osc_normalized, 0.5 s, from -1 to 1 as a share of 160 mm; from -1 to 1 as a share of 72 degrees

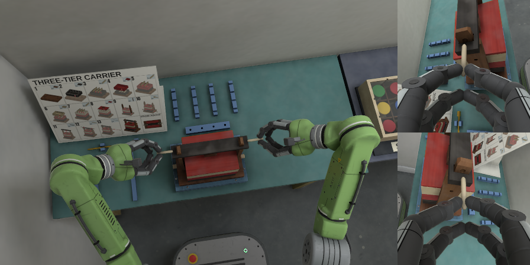R 486 -146 276, 26 66 -70, 94 0 34, 1, tips 18 -8 147, 18 9 147, -18 7 145, -18 -4 145. L 487 169 278, 25 -68 -69, -94 1 -34, 1, tips 19 8 147, 18 -9 147, -18 -5 146, -18 6 145. Base. Camera 268 67 1235, 26 -3 -96, -14 -99 -1

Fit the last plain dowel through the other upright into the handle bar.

[0.002, 0.049, -0.013, 0.013, -0.001, 0.000, 1.00, 0.000, -0.007, 0.000, -0.006, -0.001, -0.006, 0.000, 0.000, 0.000, 0.000, 0.000, 0.000, -0.003, -0.042, -0.019, 0.000, 0.001, 0.007, 1.00, 0.000, 0.000, 0.000, 0.000, 0.000, 0.000, 0.000, 0.000, 0.000, 0.000, 0.000, 0.000, 0.000, 0.000, 0.000]
